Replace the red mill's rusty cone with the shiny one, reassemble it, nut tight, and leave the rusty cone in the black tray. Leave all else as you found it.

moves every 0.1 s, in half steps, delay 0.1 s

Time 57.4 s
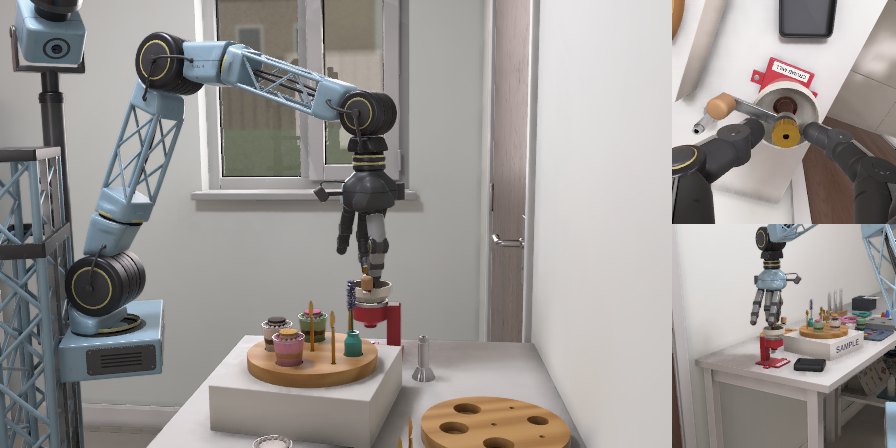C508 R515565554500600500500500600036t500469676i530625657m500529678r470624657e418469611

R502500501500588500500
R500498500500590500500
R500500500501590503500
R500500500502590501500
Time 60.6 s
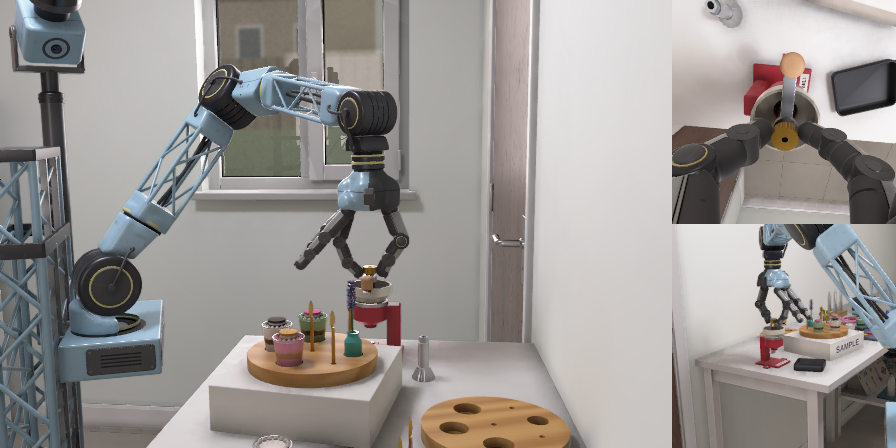C508 R515565554501600500401501511023t500477676i530625657m500524679r470624657e443484644

Rt500509496i500495504m500481494r500496504
Rt500513495i500491508m500477491r500493506
R500498500500490500500r500492506
R500498500500468500500i500492506m500478492r500492506
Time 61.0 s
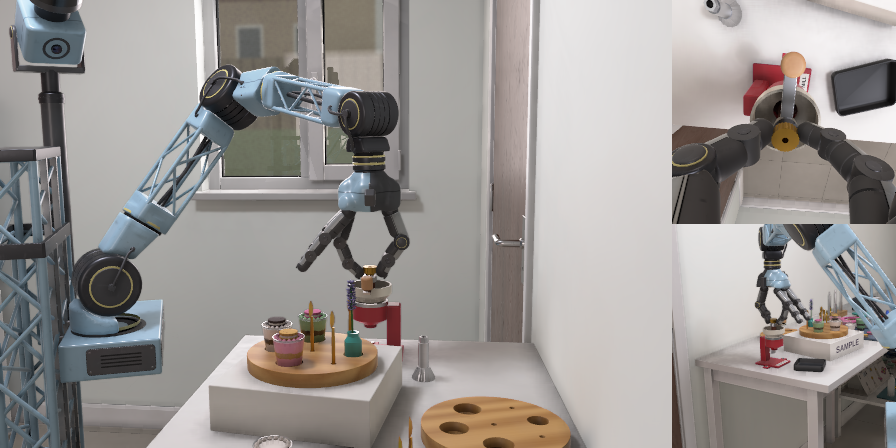C508 R515565554500600500401500511020t500479675i530620661m500522678r470621660e443484644

R500498500498442499500i500492506r500492506
R500498500499420497500i500492506m500479492r500492505
R499498502501406498500i500492505r500492505
R499498502500400500500i500496502r500492505
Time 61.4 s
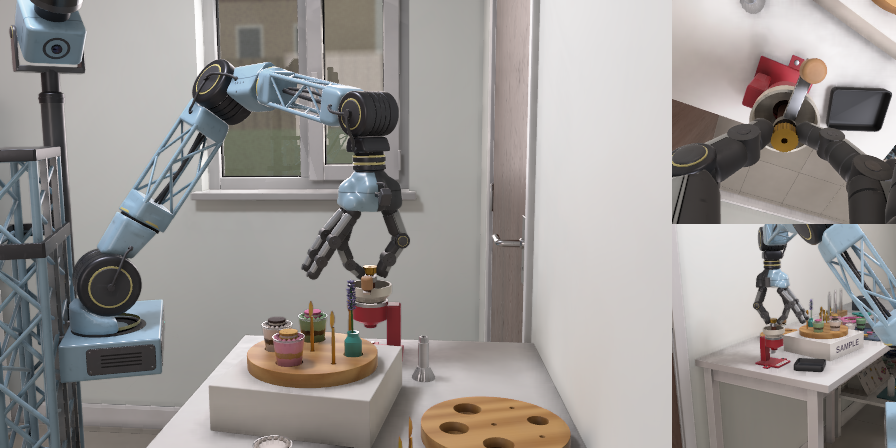C508 R515565554501600500403500474019t500479675i530611668m500521678r470611667e439481640

R499498502498400499500r500492505e471478468
R497498501498400499500i500496502r500492505
R497498501500402500500i500494503m500481493r500491504
R496498499501404498500
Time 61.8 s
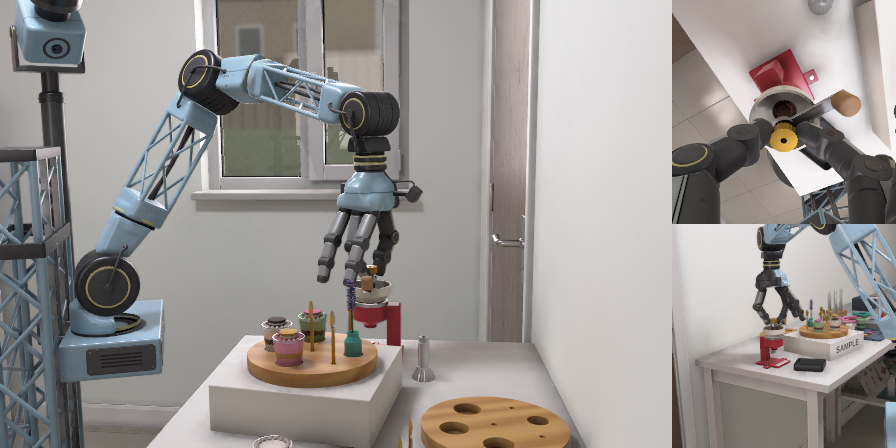C508 R515565554500600500443500417019t500478676i530606671m500520678r470602673e433476633

R496498499501404498500i500495503r500496502
R494498498499404497500i500495502
R495498497498406499500
R495498497500408500500
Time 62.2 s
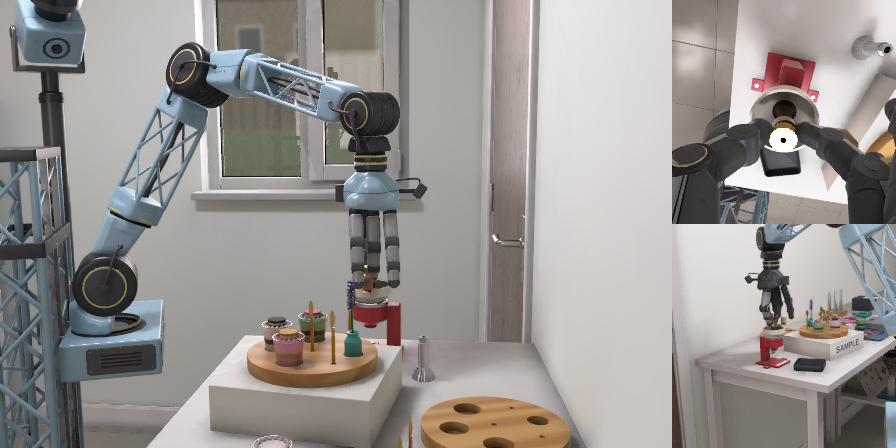C508 R516565554500600501509501400019t500478676i530599675m500520678r470595676e428473626

R496500495500408500500i500498501r500499500
R496498495500408500500
R495498494498408499500e489494485
R496498492498408499500
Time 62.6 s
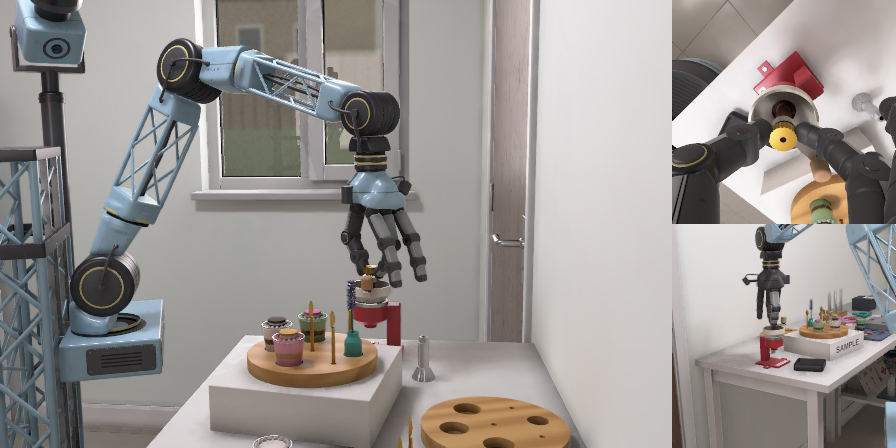C508 R515565555500600501568501427019t500477676i530595676m500520678r470594676e425471621

R496498492498408499500
R498498492500408500500
R498498492500408500500
R498500492499408497500
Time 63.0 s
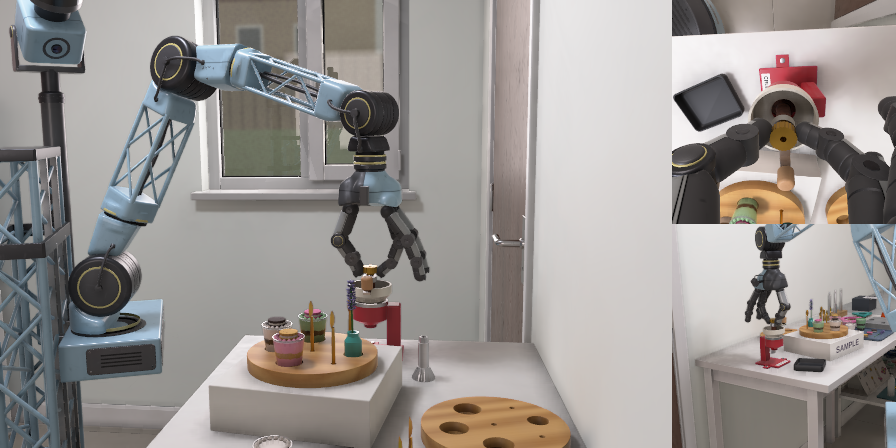C508 R515565555499600500599501484019t500477676i530595676m500520678r470594676e422470618

R500500493499408497500
R500498493498408499500
R501500491498408499500
R500498493498408499500
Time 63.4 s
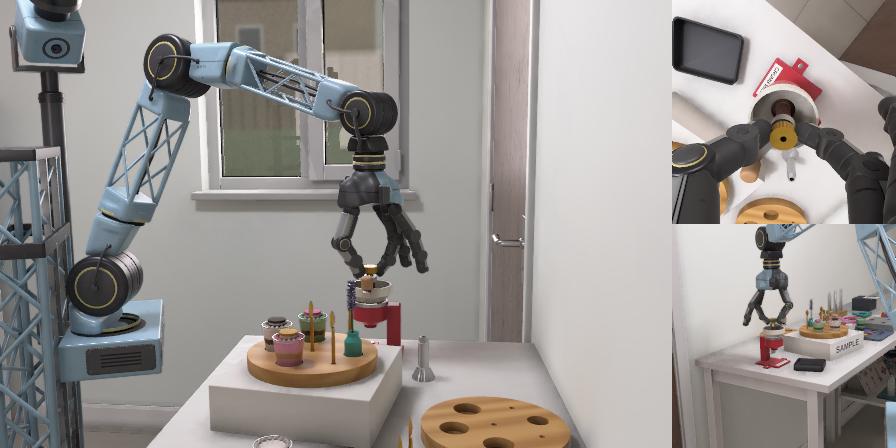C508 R515565555499600500584501555020t500477676i530595676m500520678r470594676e419469614

R502498494498410499500
R503500495500410500500
R503500495500410500500
R503500495499412497500
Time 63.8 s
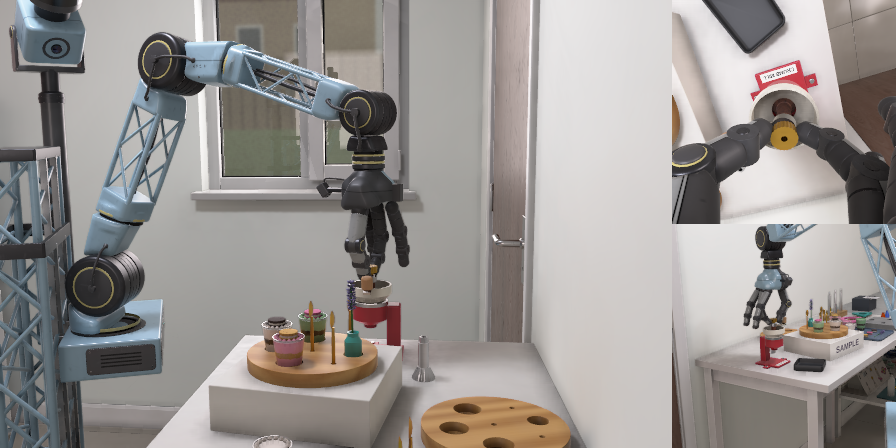C508 R514565554499600500533501594020t500478676i530595676m500521678r470594676e418469611

R503498495499412497500e496500495
R505500496499412497500
R506500499500412500500
R503500499498412499500
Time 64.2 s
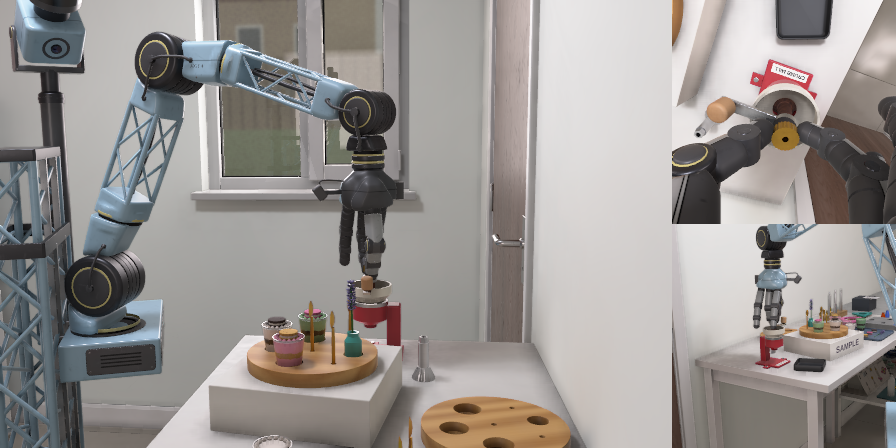C508 R515565554500600500479500598019t500479675i530595676m500522678r470594676e417468610

R503500499498414499500
R503500499501426498500
R503498499501444498500
R502496501500470500500
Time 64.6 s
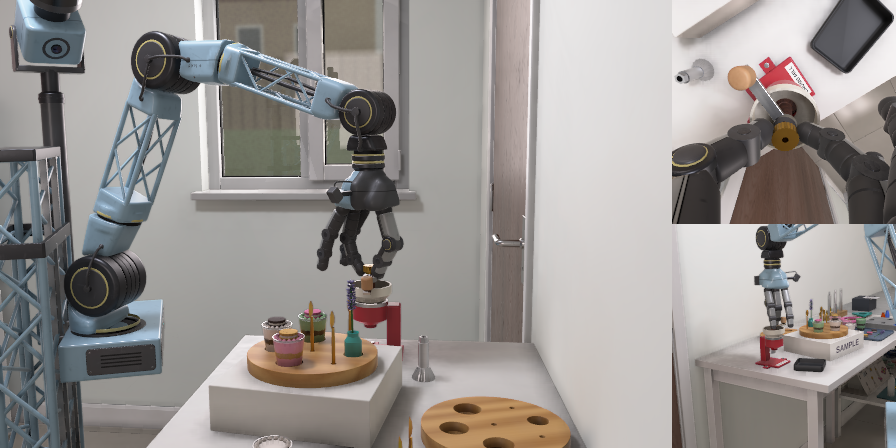C508 R515565554500600500428500569019t500479675i530595677m500522678r470594676e416468608

R502492501
hold
hold
hold
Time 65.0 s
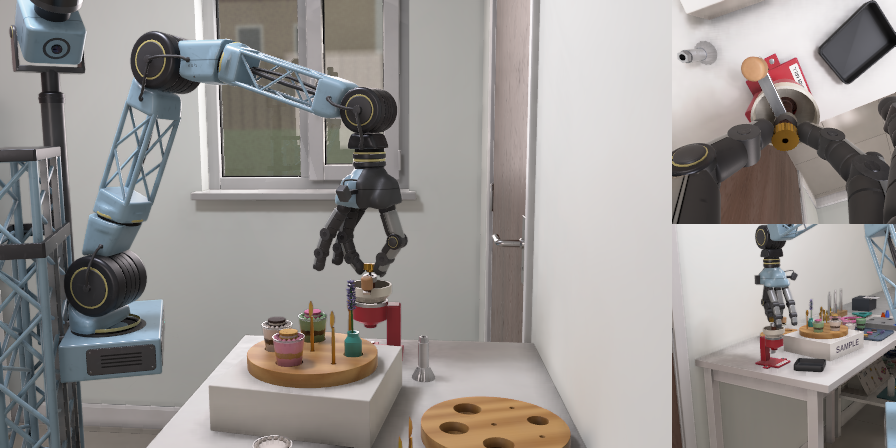C508 R515564554500600499419500559019t500479675i530595677m500522678r470594676e416468607

R502482501500502500500
R502464501500512500500
R503446502500540500500
R511438502500568500500t500513495m500480492
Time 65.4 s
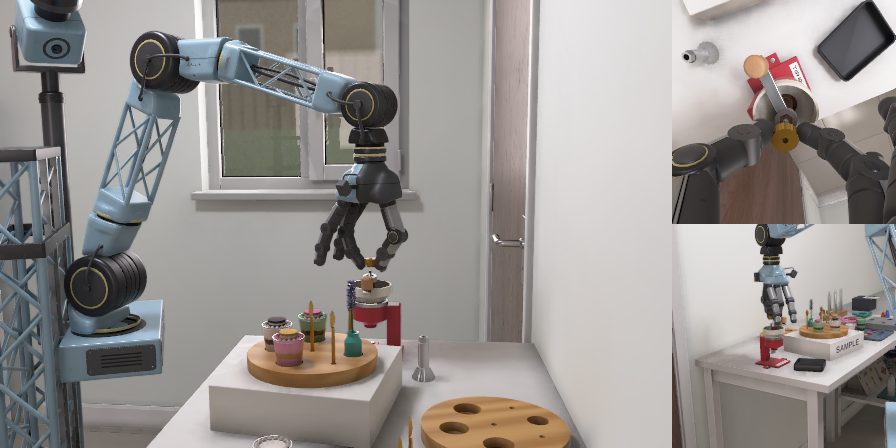C508 R515560554500600499421500562018t500479675i530595677m500520678r470594676e415468607

R521436505500584500500
R530440506502588501500
R540452508502586501500
R551468511502584501500
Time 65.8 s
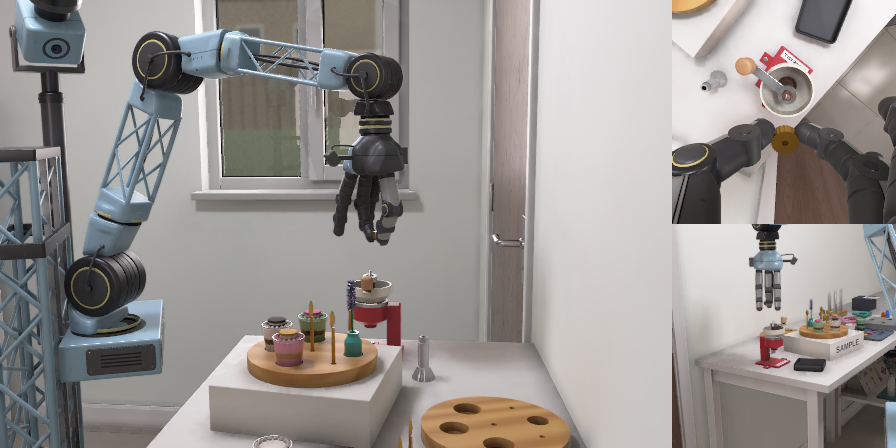C508 R519548555500600499465501594017t500479675i530595677m500520678r470594676e417468609

R557486512501584503500
R557510512499584502500
R554530513500586500500e556526517
R546548510500588500500
